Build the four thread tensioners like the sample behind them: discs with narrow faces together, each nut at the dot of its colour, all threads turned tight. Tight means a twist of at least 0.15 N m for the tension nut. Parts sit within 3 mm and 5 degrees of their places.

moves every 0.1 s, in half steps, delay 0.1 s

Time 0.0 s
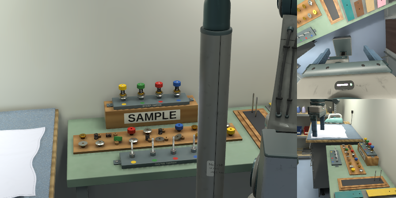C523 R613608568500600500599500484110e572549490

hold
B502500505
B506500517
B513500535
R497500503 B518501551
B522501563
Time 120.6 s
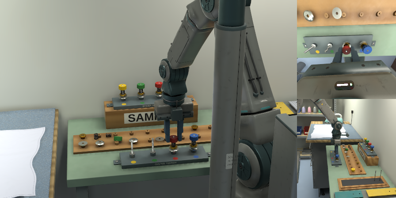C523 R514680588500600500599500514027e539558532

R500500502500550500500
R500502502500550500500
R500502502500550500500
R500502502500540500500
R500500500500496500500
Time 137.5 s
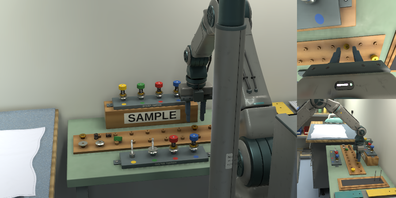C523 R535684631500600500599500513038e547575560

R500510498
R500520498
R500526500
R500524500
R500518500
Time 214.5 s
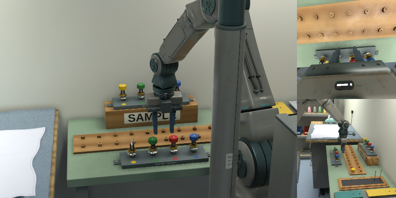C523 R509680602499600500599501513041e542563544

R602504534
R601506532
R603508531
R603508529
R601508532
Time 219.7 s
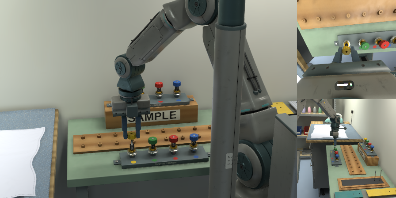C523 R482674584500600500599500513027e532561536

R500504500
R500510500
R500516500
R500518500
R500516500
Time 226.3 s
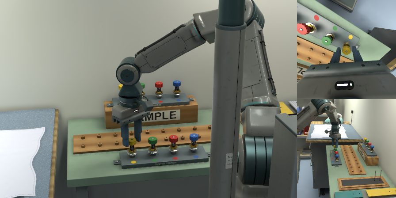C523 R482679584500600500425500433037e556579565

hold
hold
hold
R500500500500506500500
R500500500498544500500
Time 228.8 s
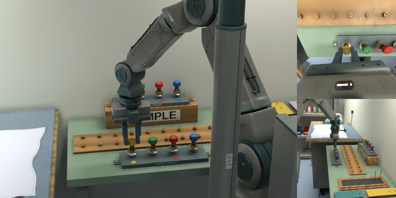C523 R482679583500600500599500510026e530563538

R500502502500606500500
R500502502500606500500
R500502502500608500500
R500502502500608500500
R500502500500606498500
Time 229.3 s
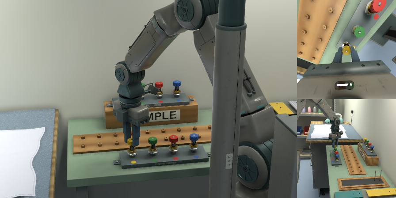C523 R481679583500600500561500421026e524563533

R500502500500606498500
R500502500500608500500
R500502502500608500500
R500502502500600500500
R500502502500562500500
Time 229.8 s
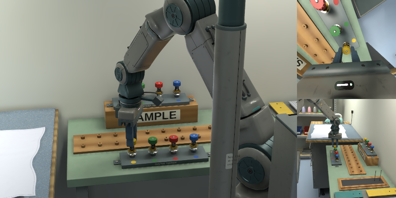C523 R481679584500600500466500406026e518564528

R500502500500522500500
hold
hold
R500502502500498500511
hold
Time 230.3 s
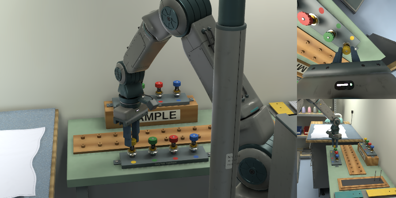C523 R481679584500600500441500420026e516564526

hold
hold
R501498498500492500500
R502500500500454500500e516496513
R500500500500414500500
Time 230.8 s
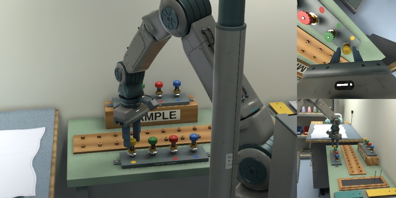C523 R482680584500600500443500418037e516564526

R500500500500396500500
R500500500500394500500
R500500500500394500500
R500498500500392500500
R500498500500392500500
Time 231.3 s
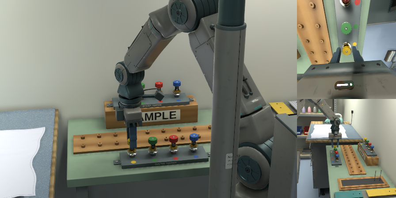C523 R482680584500600500530500405037e522563531

R500500500500394500500
R500500500500394500500
R502500500500392500500
R502500500498392500500
R500500500498394500500
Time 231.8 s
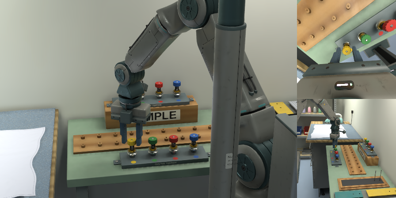C523 R482680584500600500597500475037e528563536

R500500500500394500500
R500500500500392502500
R500500500500392502500e529506526
R500500500500394500500
R500500500500394500500
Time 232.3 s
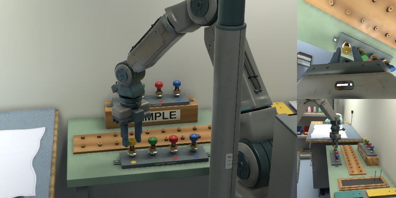C523 R482680584500600500572500569037e534564542

R500500500500392500500
R500500500500392500500
R500500500500394502500
R500500500500394502500
R502498500502394500500
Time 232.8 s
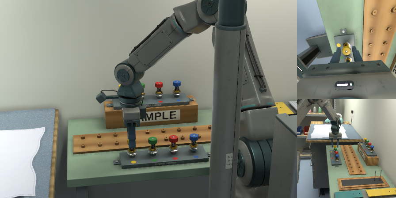C523 R481680584500600500480500598037e541567549

R500500500500392500500
R500500500500392502500
R500500500500394502500e533520531
R500500498500394500500
R500500500500394500500
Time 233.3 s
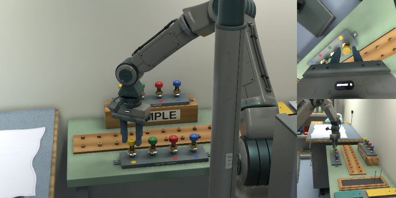C523 R482680584500600500407500536037e548571556

R500500502500392502500
R502500500500392502500
R502500500502400500500
R500500500500438500500
hold
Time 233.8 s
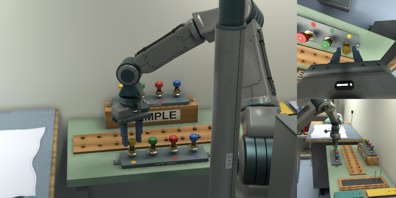C523 R482680584500600500419500441037e556578564

R500500500500498500500
hold
R500500500500500500463
hold
hold
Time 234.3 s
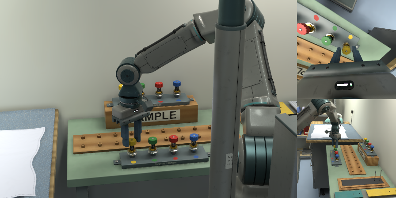C523 R482680584500600500425500433026e556579565

hold
R500500500500508500500
R500500500500546500500
R500500500500586500500
R500500500500604500500
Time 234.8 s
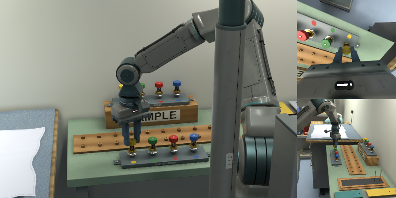C523 R482680584500600500412500453026e555578564

R500500500500606500500e477476473
R500500500500606500500
R500500500500608498500
R500500500500608498500
R500500500500606500500
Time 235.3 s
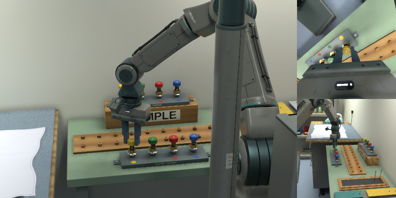C523 R482680584500600500413500549025e548571556

R500500500500606500500
R500500500500608500500
R500500500500608500500
R500502500498606499500
R500502500498606499500
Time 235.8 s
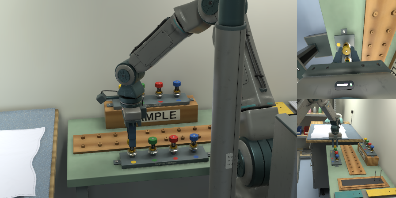C523 R482680584500600500495500600025e540566548

R500502500500608500500
R500502500500608500500
R500502500500606500500
R500502500498606500500e481496484
R500502500498608500500
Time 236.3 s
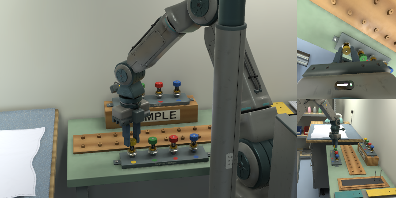C523 R482680584500600500582500557025e533564541

R500502500498608500500
R500502500500608500500
R500502500500606498500
R500502500500606498500
R500502500500608500500
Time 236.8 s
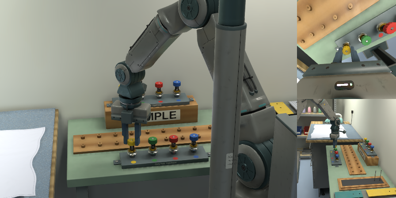C523 R482680584500600500592500461025e528563536

R500502500498608500500
R500502500498606500500
R500502500500606500500e482502486
R500502500500608498500
R500502500498608500500
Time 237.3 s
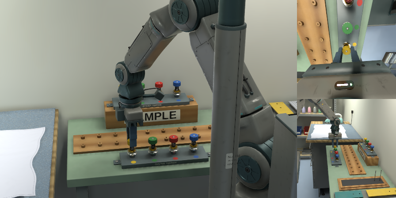C523 R482680584500600500516500401025e522563531

R500502500500606500500
R500502502500598500500
R500502502500562500500
R500502502500522500500
R500502502500504500500
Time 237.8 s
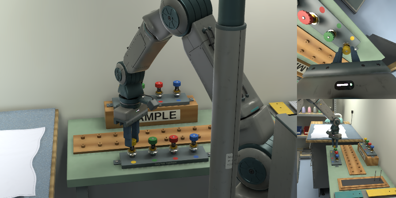C523 R481680583500600500442500419025e516564527

hold
R500502500500498500512
hold
hold
hold
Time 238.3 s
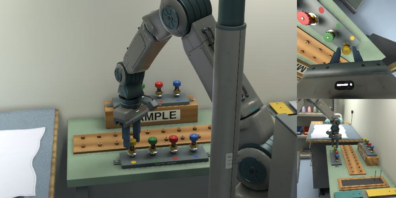C523 R481680584500600500441500419037e516564527

R500500502500492500500
R500500500500456500500
R500500500500416500500
R502498500500396500500
R500498500500392500500
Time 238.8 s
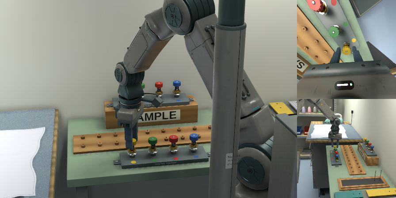C523 R482680584500600500480500402037e518564528

R500500500500392500500
R500500500500392500500
R500500500500394500500
R500500500500394500500
R500500500500392500500
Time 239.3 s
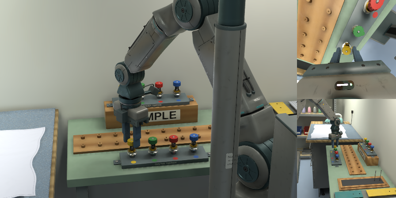C523 R481680584500600500572500431037e524563533

R502500500500392500500
R502500500500394500500
R500500500500394500500
R500500500500392500500e527506526
R500500500500392500500
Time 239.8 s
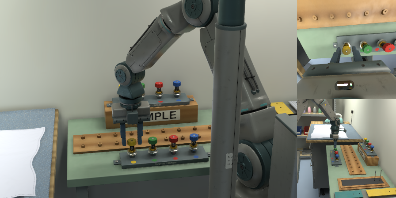C523 R481680584500600500597500525037e530563538

R500500500500394500500
R500500500500394500500
R500500500500394500500
R500500500500392500500
R500498500500392500500
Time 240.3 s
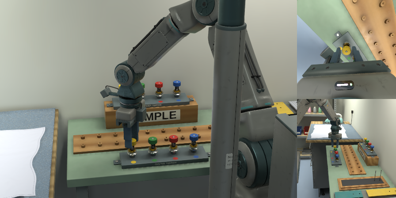C523 R482680584500600500531500595037e537565545

R500498500500394500500
R500500500500394502500
R500500500500392502500
R502500500500392500500
R502500500500394500500
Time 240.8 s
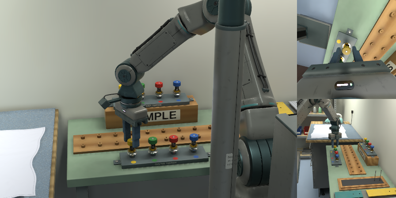C523 R482680584500600500435500576037e544568551

R500500500500394500500e531522533
R500500500500394500500
R500500500500394502500
R500500500500392502500
R500500500500392500500
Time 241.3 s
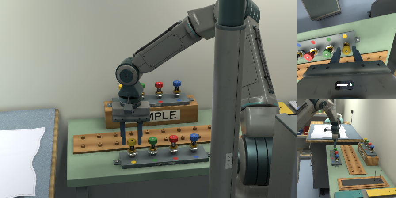C523 R482680584500600500401500486037e552574560

R500500500500400500500
R500500500500438502500
hold
R500500500500498500500
hold
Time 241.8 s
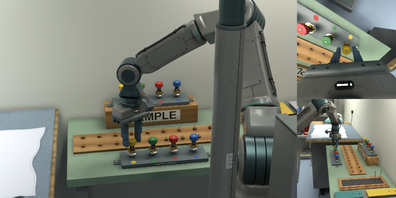C523 R482680584500600500425500434037e557579565

R500500500500500500463
hold
hold
hold
R500500500500508500500
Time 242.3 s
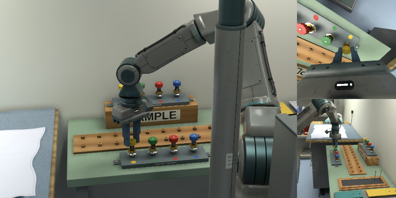C523 R482680584500600500425500434027e556579565

R500500500500542500500
R500500500500580500500
R500500500500598498500
R500500500500602498500
R500500498500602498500e477478475
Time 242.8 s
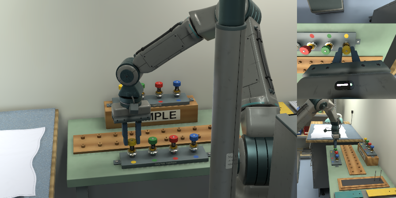C523 R482680584500600500401500487027e553575561

R500500498500600498500
R500500498500600500500
R500500500500602498500
R500500500498602499500
R500502500498600500500
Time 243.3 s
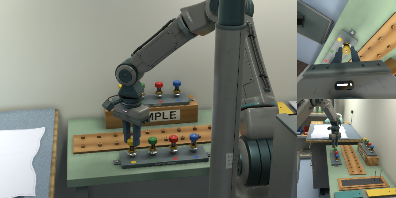C523 R482680584500600500432500574027e546569553

R500502500500600500500
R500502500500602498500
R500502500498602499500
R500502500498600500500
R500502500500600500500
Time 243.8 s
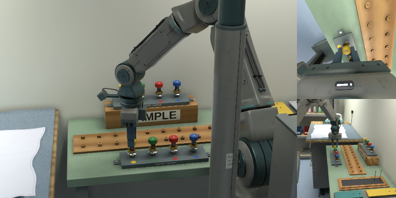C523 R482680584500600500521500598027e539566546

R500502500500602498500
R500502500498602500500
R500502500500598500500
R500502500500580500500
R500502500500560500500
